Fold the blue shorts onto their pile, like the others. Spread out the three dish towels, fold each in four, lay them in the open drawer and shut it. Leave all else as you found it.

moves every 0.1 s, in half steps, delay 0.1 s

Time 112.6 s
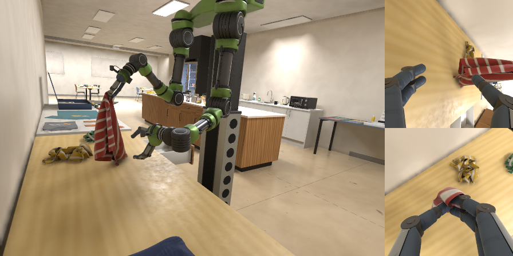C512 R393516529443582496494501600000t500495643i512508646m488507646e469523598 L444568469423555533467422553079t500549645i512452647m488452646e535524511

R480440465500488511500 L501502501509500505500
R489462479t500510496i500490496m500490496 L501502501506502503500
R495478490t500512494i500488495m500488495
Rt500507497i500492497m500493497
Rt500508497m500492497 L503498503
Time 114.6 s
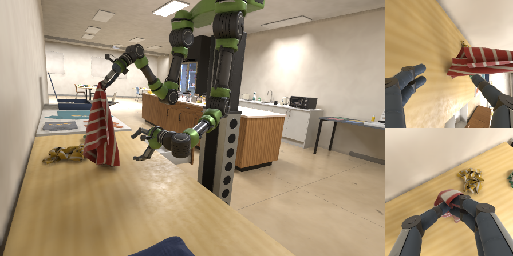C512 R390506523439579492487500599000t500495643i512508646m488507646e464521592 L444569469422551536469418549079t500549645i512452647m488452646e534523509

hold
hold
hold
hold
hold
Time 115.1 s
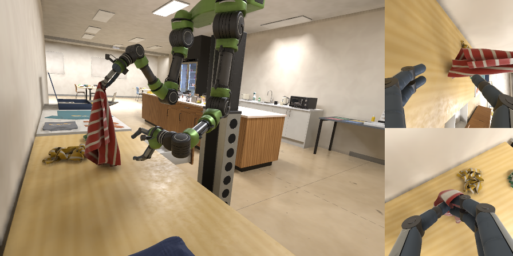C512 R390506523439579492487500599000t500495643i512508646m488507646e464521592 L444569469422551536469418549079t500549645i512452647m488452646e534523509

hold
hold
hold
hold
hold
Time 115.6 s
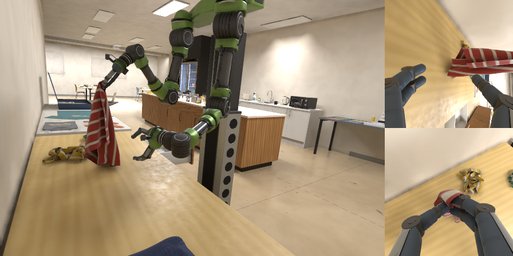C512 R390506523439579492487500599000t500495643i512508646m488507646e464521592 L444569469422551536469418549079t500549645i512452647m488452646e534523509

hold
hold
hold
hold
hold
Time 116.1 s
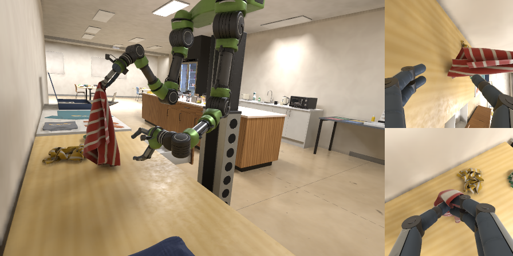C512 R390506523439579492487500599000t500495643i512508646m488507646e464521592 L444569469422551536469418549079t500549645i512452647m488452646e534523509

hold
hold
hold
hold
hold
hold
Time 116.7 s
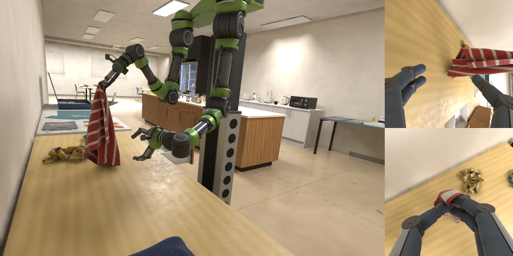C512 R390506523439579492487500599000t500495643i512508646m488507646e464521592 L444569469422551536469418549079t500549645i512452647m488452646e534523509

L500498503
L498500514494500500500
L494500527486504501500t500499500m500501500
L489502547475506501500t500496500i500503500m500504500
L484502562466508501500t500498500i500502500m500502500
L482504573460510502500t500494500i500505500m500505500
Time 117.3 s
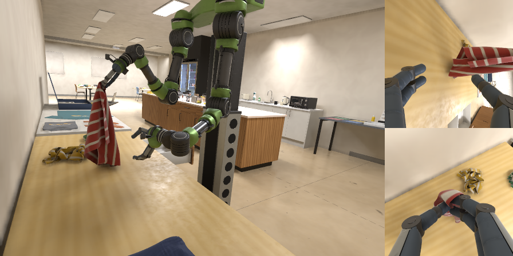C512 R390506523439579492487500599000t500495643i512508646m488507646e464521592 L443569472422553534470421554077t500548645i512453647m488454646e535524512

L482504576458512502500t500499500i500501500m500501500
L482504579456512500500i500501500
L481504577456512500500t500501500i500501500m500501500
L481504577456512500500t500499500
L482504576458512502500t500499500i500501500
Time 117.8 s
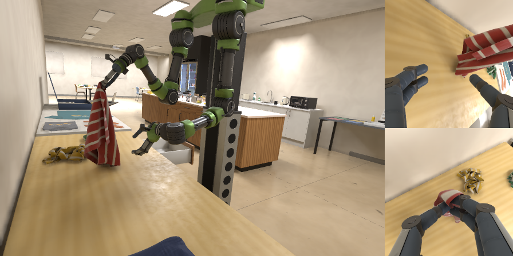C512 R390506523439579492487500599000t500495643i512508646m488507646e464521592 L440571486424561524475439576072t500545645i512456647m488456646e542523521

L482502573458514505500t500495500i500503500m500503500
L478502569458514507500t500498500m500502500
L476502565461516510500t500494500i500505500m500505500
L473502562461518510500t500499500i500502500m500502500
L473502559462520512500t500496500i500503500m500503500
